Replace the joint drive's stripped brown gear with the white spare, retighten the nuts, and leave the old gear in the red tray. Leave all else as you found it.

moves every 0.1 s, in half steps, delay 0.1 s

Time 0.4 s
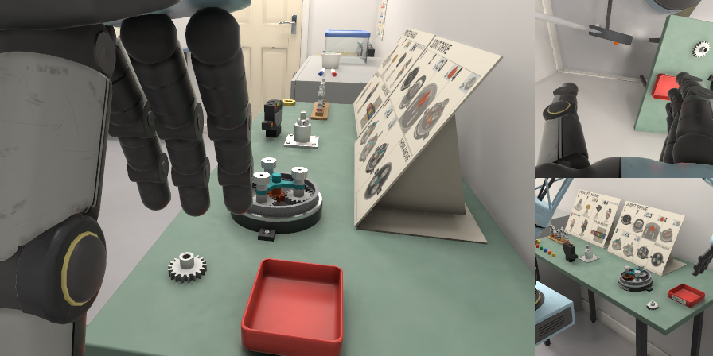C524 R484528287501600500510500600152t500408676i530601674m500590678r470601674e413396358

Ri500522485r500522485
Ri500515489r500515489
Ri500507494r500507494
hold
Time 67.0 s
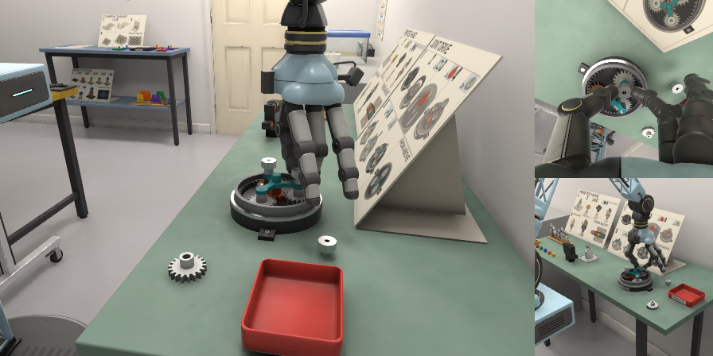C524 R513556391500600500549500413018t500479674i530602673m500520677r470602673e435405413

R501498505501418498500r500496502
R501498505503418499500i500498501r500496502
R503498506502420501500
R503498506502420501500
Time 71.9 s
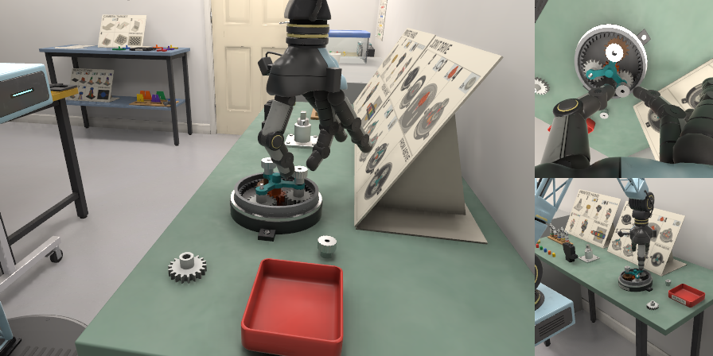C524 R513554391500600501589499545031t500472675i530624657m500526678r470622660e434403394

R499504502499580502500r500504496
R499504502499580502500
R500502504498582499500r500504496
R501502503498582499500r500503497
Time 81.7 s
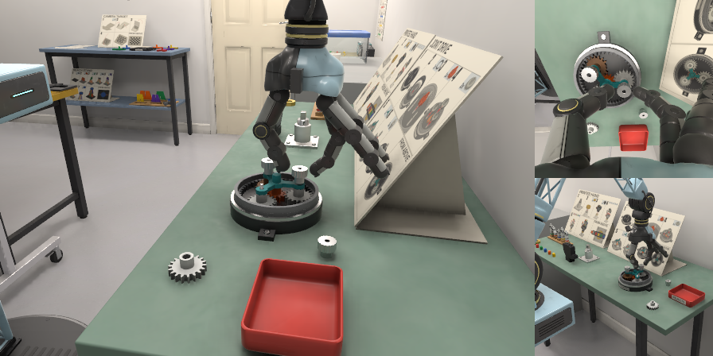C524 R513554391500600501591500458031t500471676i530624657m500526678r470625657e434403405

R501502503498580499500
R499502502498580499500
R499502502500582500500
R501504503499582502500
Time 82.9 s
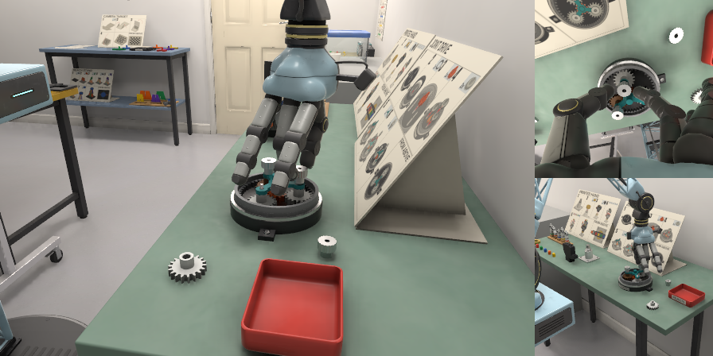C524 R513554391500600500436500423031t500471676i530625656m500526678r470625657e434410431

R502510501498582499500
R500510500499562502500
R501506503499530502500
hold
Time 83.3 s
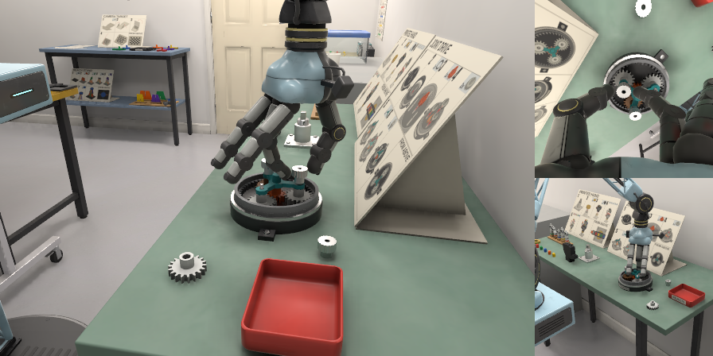C524 R513556391500600500407500464031t500471676i530625656m500526678r470625657e435414437

hold
hold
R501502503500498500500t500503500m500497500
Rt500505500m500495500
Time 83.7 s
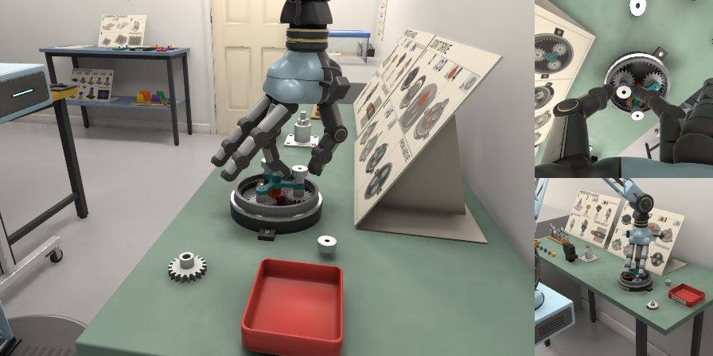C524 R513555392500600500406500465031t500472676i530625657m500526678r470625657e435414437

R499502502500496500500
R499502502500488500500t500505500m500495500
R501502503500462500500t500507498i500498502m500489496r500499501
R501502503500434500500t500522491i500493506m500467484r500494505
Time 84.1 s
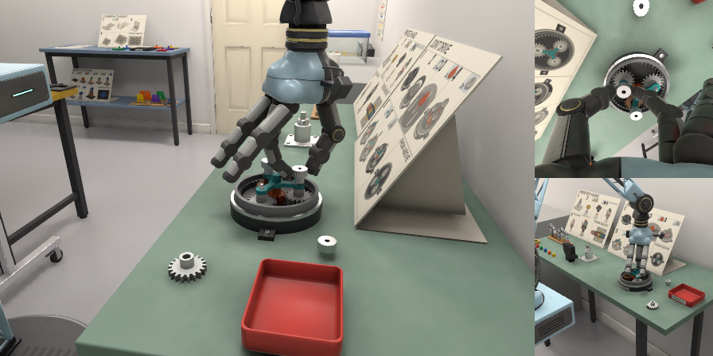C524 R513556392500600500412500453022t500476676i530625657m500522678r470624657e435413436

R502502501500420500500t500533483i500493506m500451469r500493506
R502500501500418500500t500529485i500492506m500455473r500492506
R501500503503418499500t500528487i500492506m500456476r500492506
R501500503503418499500t500526488i500492506m500458477r500492506
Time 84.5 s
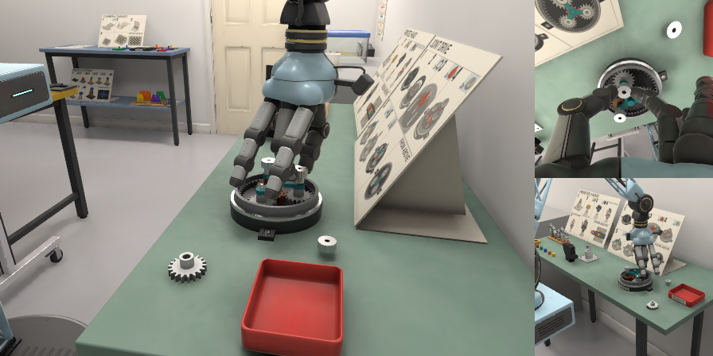C524 R513556392500600500454500411018t500479674i530616664m500520677r470616664e435409427

R502498504501418498500i500492505r500492505
R502498504500418500500i500492505m500459478r500492505
R502500504502418501500i500492505r500492505
R502500504502418501500t500525489i500492505r500492505
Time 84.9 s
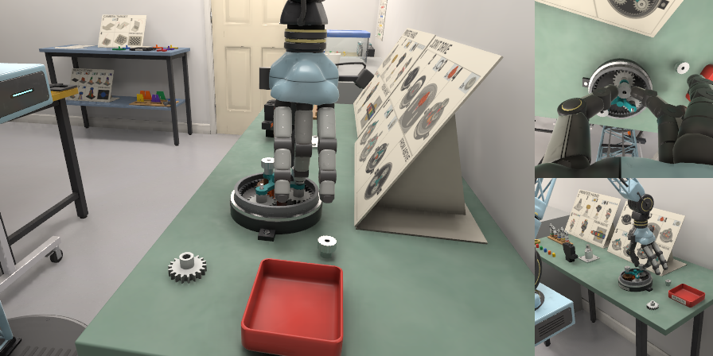C524 R513556391500600499513499401018t500479675i530606670m500520677r470606670e435406418

R502498504503418499500i500492505r500492505
R501498505503420499500i500493503r500493503
R503498506503420499500
R503500506502418501500t500525489i500497501m500460479r500497501
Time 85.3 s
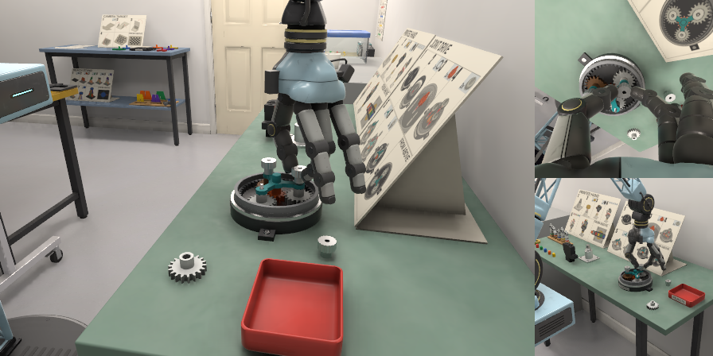C524 R513556391500600500567500426018t500479675i530597675m500520677r470597675e435404409

R503498506500418500500t500524489i500497501m500461480r500497501
R501498505500418500500
R500498507502418501500t500524489m500463481
R501498505502418501500t500523490m500463482
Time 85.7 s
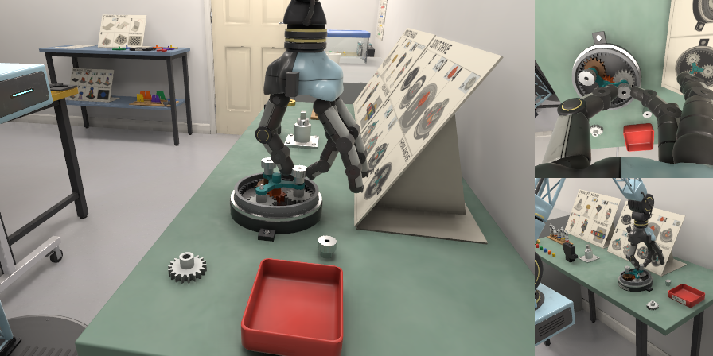C524 R513556391500600500598500478018t500478675i530595676m500520677r470595676e434404402

R500498507502418501500m500464482
R500498507502418501500e496496447
R500498507502418501500t500522490m500465483
R500498507502418501500
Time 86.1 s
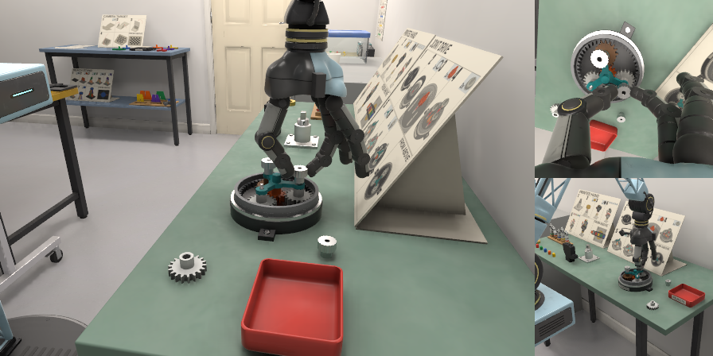C524 R513556391500600500592500538018t500478675i530594676m500519677r470595676e435403394

R500498507502420501500t500521491m500468485
R500498507500420500500m500469485
R500498507500418500500t500521491m500470486
R500498507500418500500
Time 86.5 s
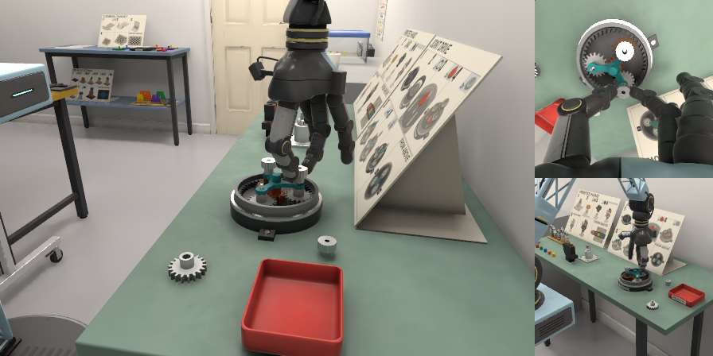C524 R513556391500600500554500584018t500477675i530594676m500519677r470595676e435404386

R500498507502418501500
R500498504502418501500t500520492m500472487
R500498504500418500500
R501498505500418500500
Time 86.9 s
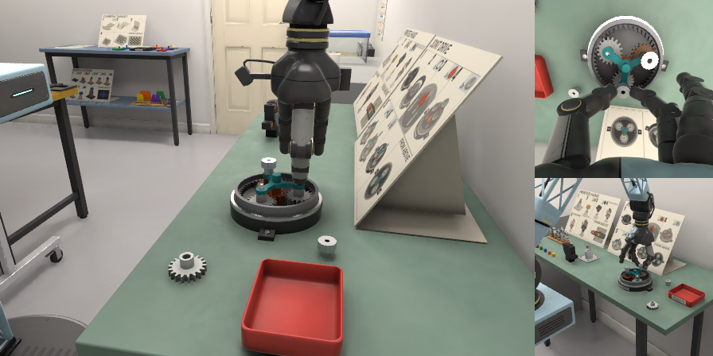C524 R513556391500600500496500600019t500477676i530594676m500519677r470595676e435405378

R501498505500418500500
R501498505501420498500m500473488
R501498505501420498500
R501498505500418500500
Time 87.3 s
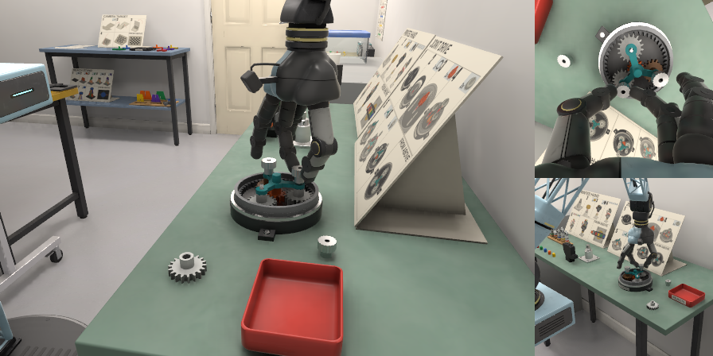C524 R513556391500600500440500580019t500477676i530594676m500519677r470595676e435407370

R502498504500418500500t500519492m500474488
R502498504500424500500t500518493m500475489
R502498504500452500500t500516493m500476489
Rt500515494m500477490
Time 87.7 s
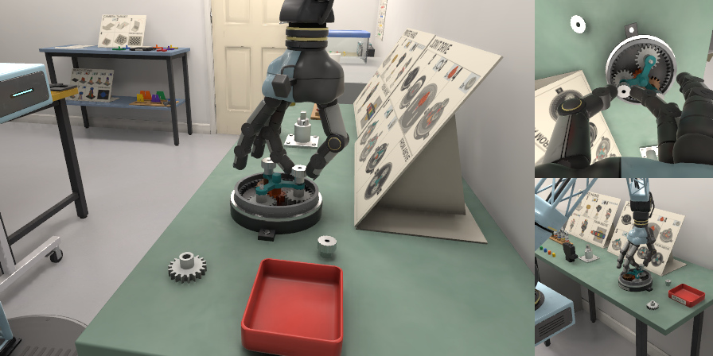C524 R513556391500600500409500540019t500478675i530594676m500520678r470595676e435409363

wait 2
Rt500507498m500488496
Rt500499500m500499500
R501496505500506500500m500501500
R500496504500514500500
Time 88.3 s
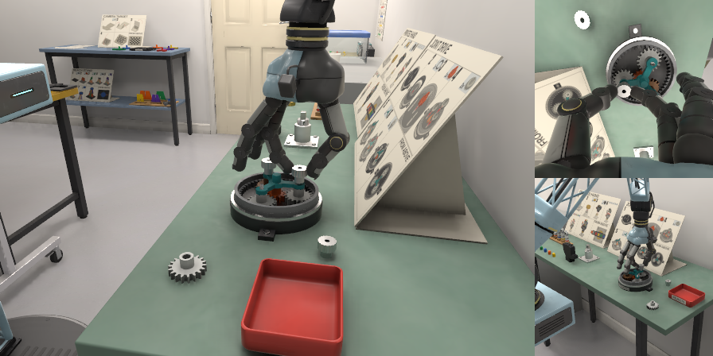C524 R513556391500600500408500540021t500477676i530594676m500521678r470595676e435409363

R499498502500540500500t500499499m500500499
R499500502500566500500t500499500
R499502502500580500500t500495500m500504500
R499502502499582502500t500496500m500504500
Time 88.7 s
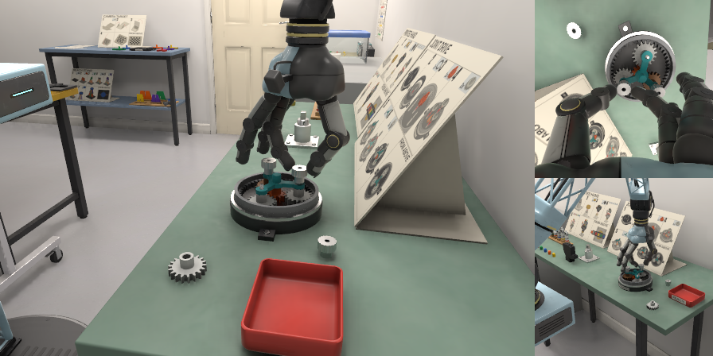C524 R513554392500600500427500569023t500475675i530594676m500522678r470595676e434407368

R499504502499582502500t500496500m500503500
R501504503499582502500t500499500i500511494m500502500r500511494
R501502503500582500500i500520489r500520489
R500502500500582500500
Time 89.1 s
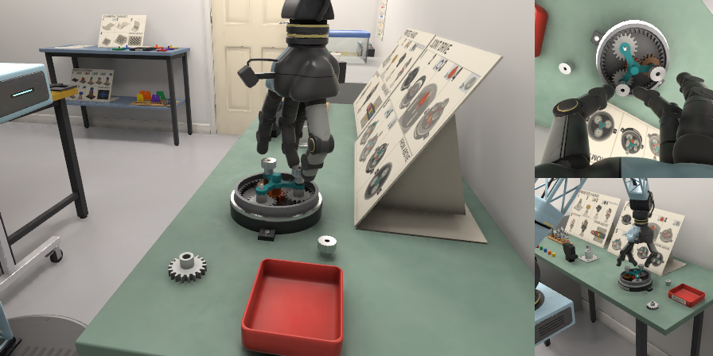C524 R513555392500600500480500598031t500472675i530599674m500526678r470599674e434405376

R499502502499582502500i500515491r500514491
R501504503499580502500i500512491r500512491
R501502503497580501500i500510492r500510492
R499502502498582499500
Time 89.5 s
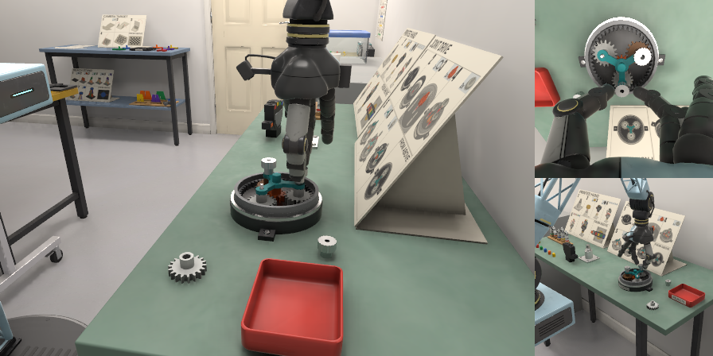C524 R513555392500600501540500592031t500472675i530619661m500526678r470619661e434404384

R498502503500582500500r500504497
R499502502500580500500
R502502501499580502500i500501499
R501502503499582502500
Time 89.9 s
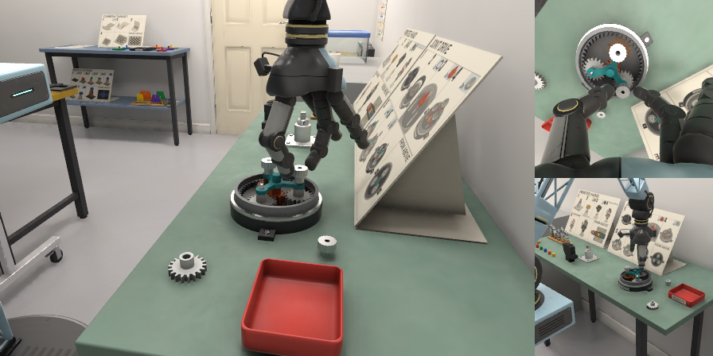C524 R513554391500600501585499553031t500472675i530624658m500526678r470625657e434403392

R501504503497582501500
R499502502498580499500
R498502503498580499500
R499502502500582500500
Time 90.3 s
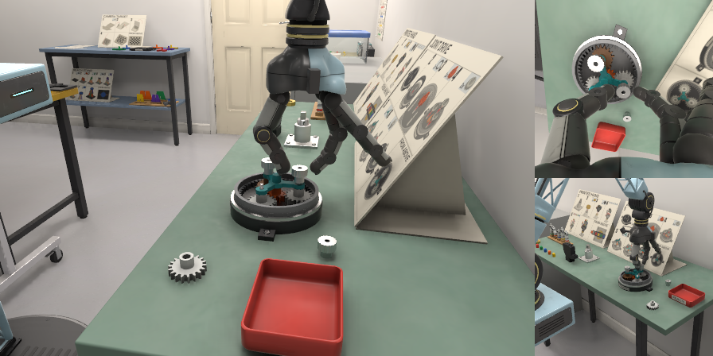C524 R513554391500600500600500494031t500472675i530625657m500526678r470625657e434403400

R501504503499582502500
R502504501499580502500
R501502503498580499500
R499502502498582499500
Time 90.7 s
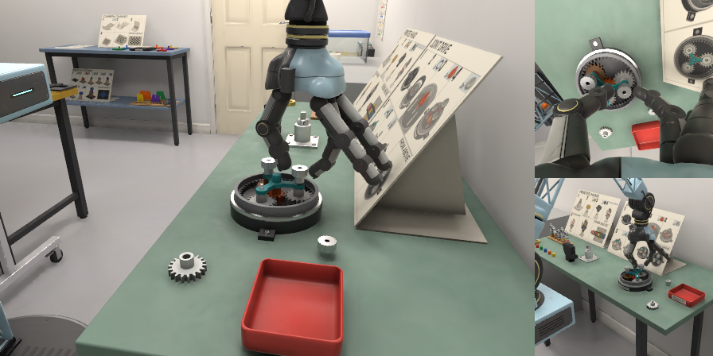C524 R513555391500600501579500438031t500472675i530625657m500526678r470625657e434404408

R499502502497582501500
R501502503499580502500
R501502503500580500500e502506524
R499502502498582499500
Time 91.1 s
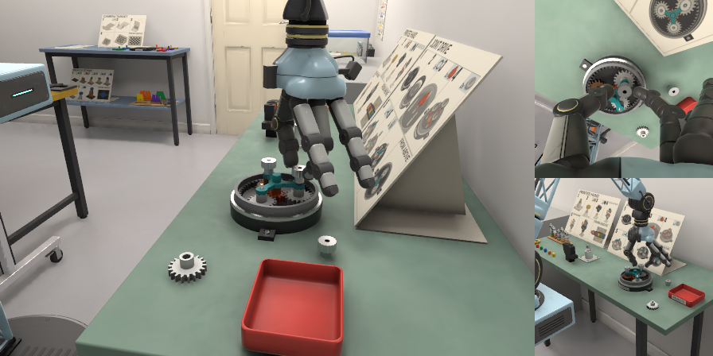C524 R513554392500600500536500407031t500472675i530625657m500526678r470625657e434405414

R501504503497582501500
R501504503497580501500
R500504500498580499500
R499502502498582499500
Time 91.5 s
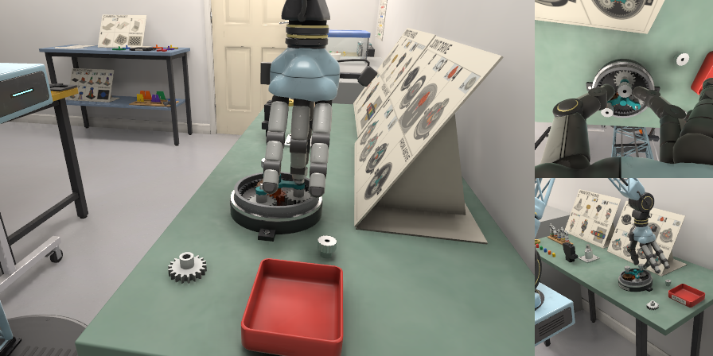C524 R513555391500600500469500405031t500472675i530625657m500526678r470625657e434408425

R501502503500582500500
R501504503499580502500
R499506502499580502500
R501508503498576499500
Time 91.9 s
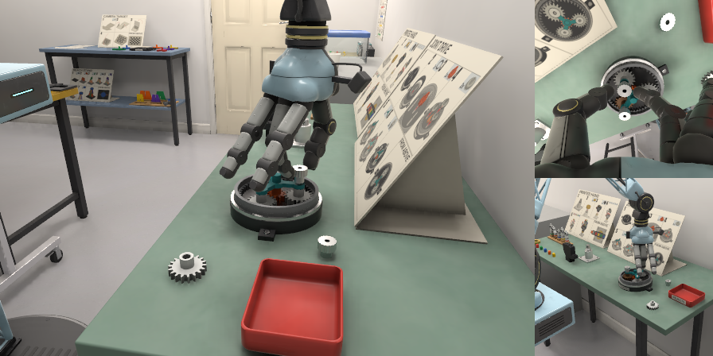C524 R513555392500600500420500440031t500472675i530625657m500526678r470625657e435411434

R501508503498548499500
R501504503
hold
hold
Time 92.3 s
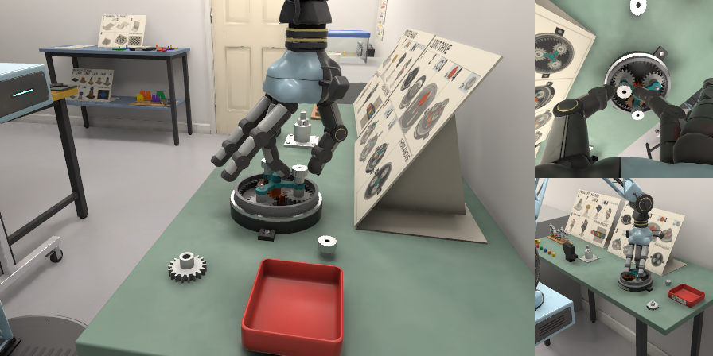C524 R513555392500600500406500465031t500472675i530625657m500526678r470625657e435413437

Rm500498500
R499502502500498500500t500504500m500495500
R499502502500496500500
R501502503500488500500m500495500
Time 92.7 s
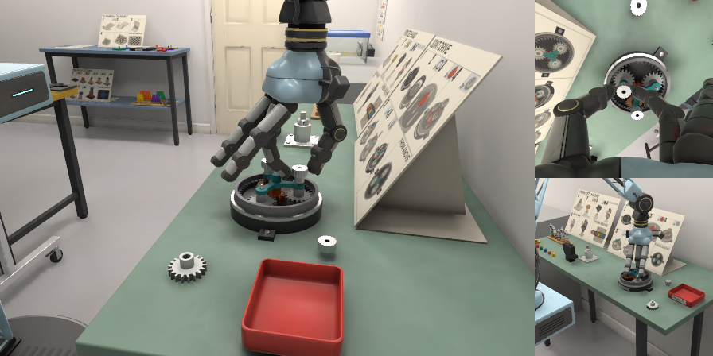C524 R513555392500600500407500463026t500474675i530625657m500523678r470625657e435413437

R501502503500462500500t500504501
R502502501500434500500t500506498i500499501m500488496r500499501
R502500501500420500500t500521491i500494505m500466483r500496503
R501500503500418500500t500532483i500493506m500451469r500492507
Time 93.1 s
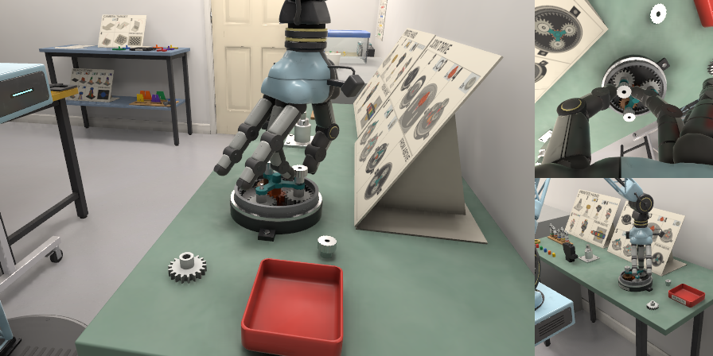C524 R513556391500600500429500429019t500477675i530623658m500520678r470623658e435410431

R501500503502418501500t500528486i500492506m500456474r500492507
R501498503502418501500t500527488i500492506m500457477r500492506
R502498504500418500500t500525488i500492506m500458477r500492506
R502498504501418498500t500525489i500492505m500459478r500492506
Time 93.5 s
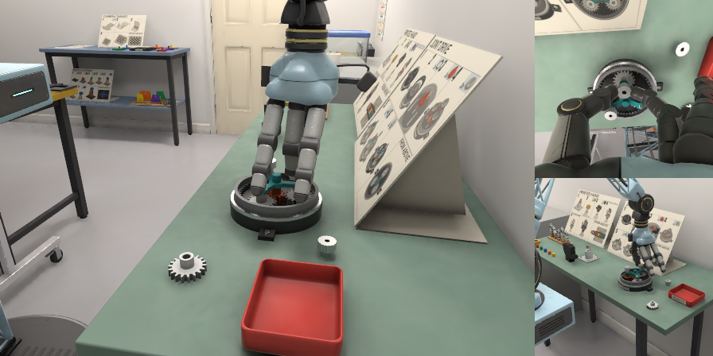C524 R513556391500600499483499401018t500479674i530614666m500520677r470613666e435407422

R502498504503420499500t500524489i500492505r500492505
R502498504503420499500i500492505m500460479r500494504
R502498504502418501500t500523490i500492505m500461480r500498501
R501498505502418501500i500492505r500496502
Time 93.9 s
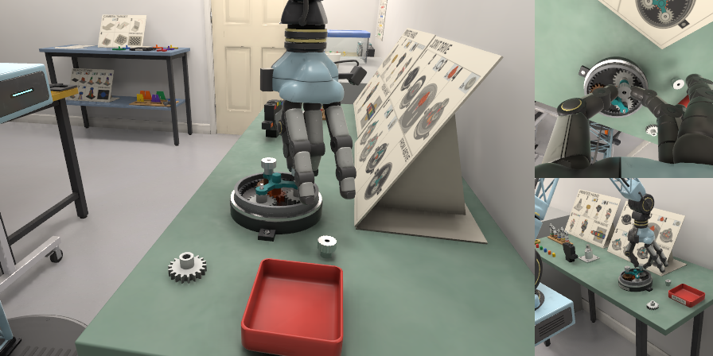C524 R513556391500600500535500406018t500479674i530605671m500520677r470606671e435405416

R503498506503418499500i500492504r500497502
R503498506503418499500m500462480r500496502
R503498506500418500500t500523490r500497502
R502496508500418500500i500497501m500463481r500498501
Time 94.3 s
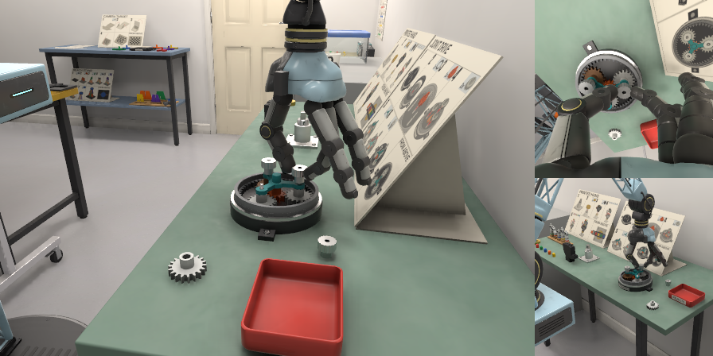C524 R513556391500600500587500450018t500478675i530596676m500520677r470602673e435404405

R500496507502418501500t500522490r500498501
R500498507502420501500m500464482r500499500
R502496508502420501500r500499500
R500496507502418501500t500522491r500499500
